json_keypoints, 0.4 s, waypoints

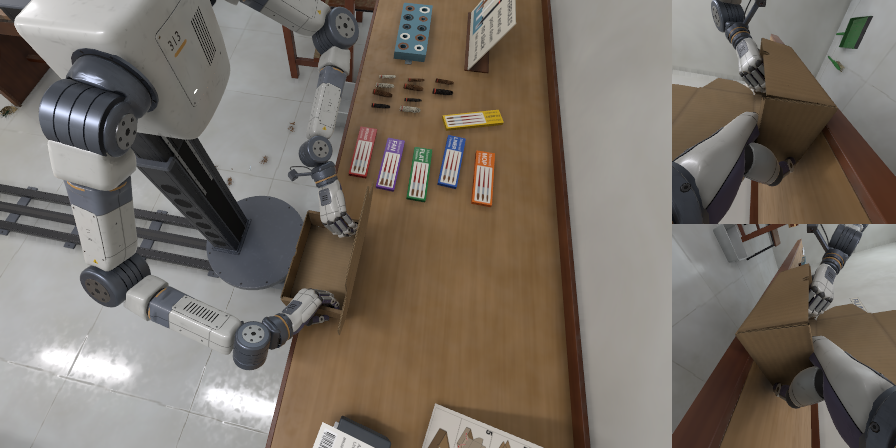R 435 -352 821, 62 7 -78, 6 99 14, 6, tips 15 35 124, 21 55 124, 4 57 125, -13 59 122, -28 62 109. L 446 -119 827, 62 -11 -78, 0 99 -14, 8, tips 17 -35 123, 21 -57 123, 4 -59 123, -13 -60 121, -28 -62 109. Base. Camera 518 -500 1676, -11 41 -90, 98 20 -3
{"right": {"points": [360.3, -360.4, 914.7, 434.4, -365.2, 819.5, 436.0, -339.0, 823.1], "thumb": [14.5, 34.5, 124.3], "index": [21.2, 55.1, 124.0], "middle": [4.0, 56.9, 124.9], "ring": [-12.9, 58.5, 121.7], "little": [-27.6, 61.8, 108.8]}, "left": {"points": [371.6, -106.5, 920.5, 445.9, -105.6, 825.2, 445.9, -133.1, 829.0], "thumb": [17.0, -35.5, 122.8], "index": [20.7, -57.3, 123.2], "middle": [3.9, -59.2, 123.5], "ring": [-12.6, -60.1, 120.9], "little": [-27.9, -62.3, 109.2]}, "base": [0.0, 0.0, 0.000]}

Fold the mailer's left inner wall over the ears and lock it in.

{"right": {"points": [358.3, -361.0, 901.3, 435.4, -361.6, 808.8, 436.4, -341.8, 811.7], "thumb": [15.6, 44.2, 121.4], "index": [20.9, 53.6, 123.4], "middle": [4.1, 55.1, 124.3], "ring": [-12.4, 57.1, 120.7], "little": [-27.7, 61.8, 108.8]}, "left": {"points": [370.7, -108.7, 898.9, 448.0, -110.9, 806.6, 448.0, -130.7, 809.3], "thumb": [16.9, -46.8, 119.7], "index": [20.8, -54.7, 123.1], "middle": [3.9, -56.7, 123.5], "ring": [-12.6, -59.0, 120.8], "little": [-27.5, -60.9, 109.0]}, "base": [-0.2, 0.0, 0.000]}
